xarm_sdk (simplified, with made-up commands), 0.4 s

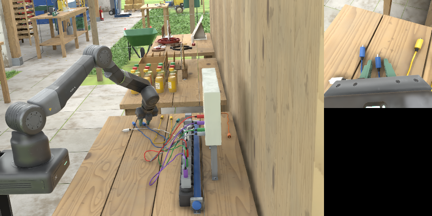R 436 631 16, -26 51 -82, 89 45 0, 33. Base. Camera 742 -1509 794, -9 95 -31, 100 7 -7
arm.set_servo_cartesian([436.4, 630.7, 16.1, -179.8, -34.9, 116.9])
arm.set_gripper_position(252)
base.move(0.0, 0.0, 0.0)

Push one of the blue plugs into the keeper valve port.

arm.set_servo_cartesian([436.2, 631.0, 16.2, -179.8, -34.9, 116.9])
arm.set_gripper_position(0)
base.move(-0.1, 0.0, 0.0)
